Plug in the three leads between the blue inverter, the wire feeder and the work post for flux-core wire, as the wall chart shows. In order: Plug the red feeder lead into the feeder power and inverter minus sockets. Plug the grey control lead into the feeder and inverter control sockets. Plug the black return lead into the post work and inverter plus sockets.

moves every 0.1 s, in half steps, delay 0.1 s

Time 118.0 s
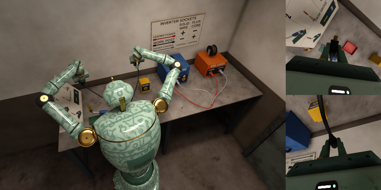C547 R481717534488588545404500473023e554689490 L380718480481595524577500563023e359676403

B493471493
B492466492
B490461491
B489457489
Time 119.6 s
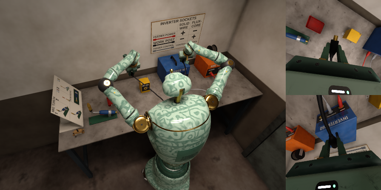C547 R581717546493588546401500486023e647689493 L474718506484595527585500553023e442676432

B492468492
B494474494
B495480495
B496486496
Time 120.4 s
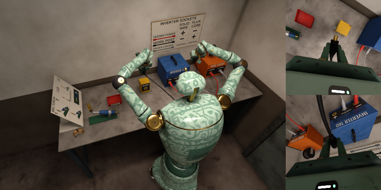C547 R598717547494588546401500488023e664689492 L491718509484595527586500551023e458676436

hold
hold
hold
hold
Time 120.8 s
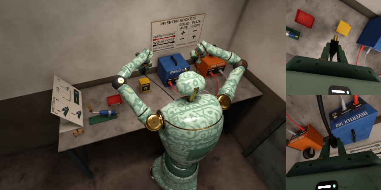C547 R598717547494588547401500488023e664689492 L491718509485595527586500551023e458676436

hold
hold
R504514499500498500500 L501514498500502500500
R507532498500496500500 L501532498498504499500
R511560499498492499500 L499560497496508499500
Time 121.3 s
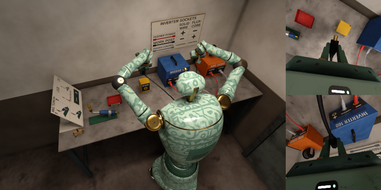C547 R599720547494588547401500488023e665691492 L491720509485595527587500550023e457677437

R516582501498488499500 L499582497496512499500
R519598500498486499500 L499598496497514497500
R521604501498486499500 L499604496495516496500
R521604501497486501500 L497604495494514498500
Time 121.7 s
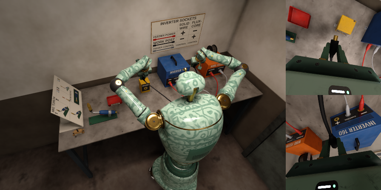C547 R602738547491589545402500479023e672702491 L490739509488596525591500542023e451688439

R520600503497488501500 L497600497496512499500
R517592506498490499500 L497592501498512499500
R512586508498492499500 L496584505498508499500
R509574511500494500500 L496574507499504497500
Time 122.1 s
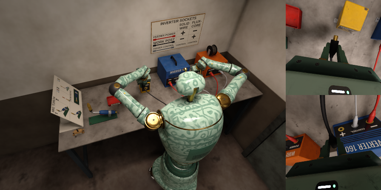C547 R606760548487590542404500471023e676711490 L490760509491597523594500533023e449698442

R506564513 L495564509500504500500
R506546508 L496546507500502500500
R503528505 L497528503
R502512501 L500512500
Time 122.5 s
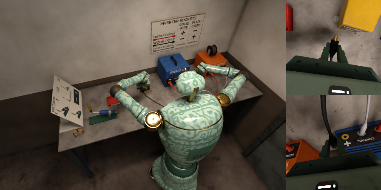C547 R607773550486590542405500469023e676715490 L489773511492597523595500532023e449704444

hold
hold
hold
R492506499 L507506504500502500500
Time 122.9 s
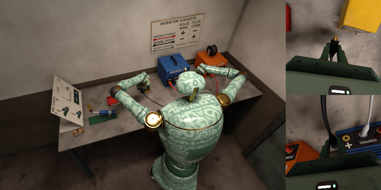C547 R607774550486590542405500469023e676715490 L489774511492597523595500532023e449704444

R480516497498498499500 L516514510
R470526496 L523524518
R463530496498498499500 L528530522
R459534497496498499500 L532532523
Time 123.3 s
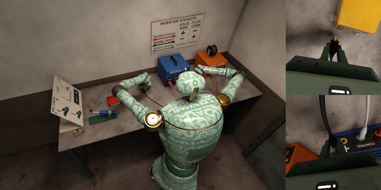C547 R601779550486590541405500468023e671717494 L493779515492597523595500531023e453707449

R459534497 L532532523
R466528499 L526526523
R474518502 L518518521500502500500
R485508506498498499500 L508508515
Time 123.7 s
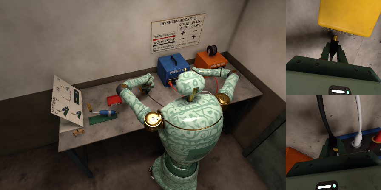C547 R594785550486591539405500468023e665719499 L499785520492597523595500531023e458711455

R492500510 L498502512
R494498513500500500500 L496498513
R495498515 L496498513
R495498515 L494498517
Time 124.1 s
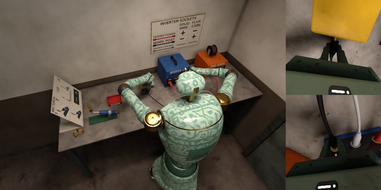C547 R592786552487591538405500468023e662719501 L498785523492597522595500531023e460712456

R493498521e489494507 L495500521
R490500524e487494508 L494500523
R491500520 L494500523
R490500522 L494502525
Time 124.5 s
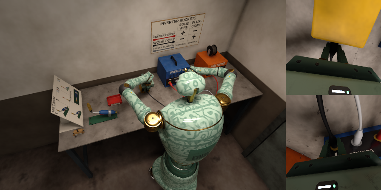C547 R592786555488592538405500468023e660718502 L498785525492597521595501531023e461713457

R490500524 L494502525
L495502521
hold
hold
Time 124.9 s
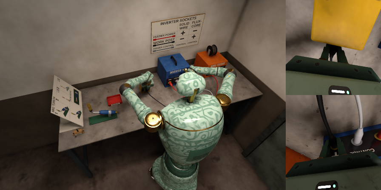C547 R592786556488592537405500468023e659718502 L497785525492597521595501531023e462713458

hold
R492500510 L497502514
R494500504 L499502508
R498500499 L502502501
R499500496 L504502495
hold
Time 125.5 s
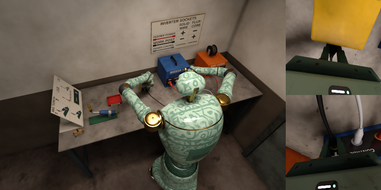C547 R592786556487591539405500468023e661718502 L497785526492597523595501531023e460712457

R499498496 L504500495
hold
hold
L501498498500500500500
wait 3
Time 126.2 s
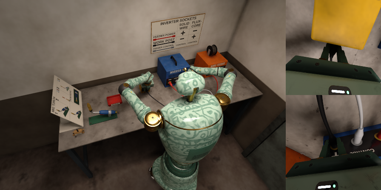C547 R592786556487591539405500468023e661718502 L497785526492597523595501531023e460712457

R500500494500500500514 L501498496500500500514
L502500494
L504500495
R501498498 L501500496498502499500
L501500498
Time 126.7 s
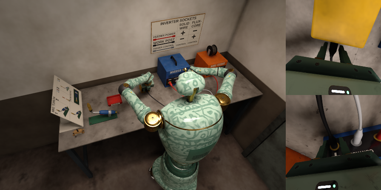C547 R592786555487591539405500468037e661718502 L498785525492597523595501531037e460712457

R500498500 L500500500
R500494500 L500496500
R501484496 L500486500
R504470487 L501470496
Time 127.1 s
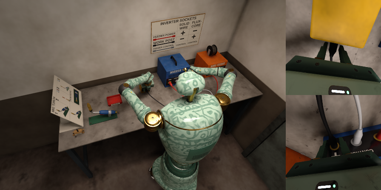C547 R591785555487591539405500468037e661718501 L498785525492597523595501530037e460712457

R508448477 L504452489500498500500
R508430469496504499500 L503436484500494500500
R511414461491514497500 L497424482497482501500
R509400454484526497500 L491416482495468503508
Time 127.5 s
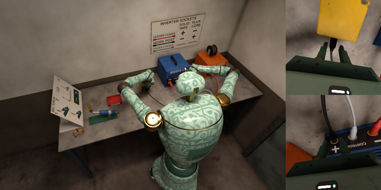C547 R593773550488592538405500470037e665711499 L498774523491597523594501534037e459704455

R509388448476538496500 L487410483491452503500
R508382444472544497500 L481406481488440504500
R507376441469548498500 L479404480486434504500
R505378441468548500500 L482404479486432504500
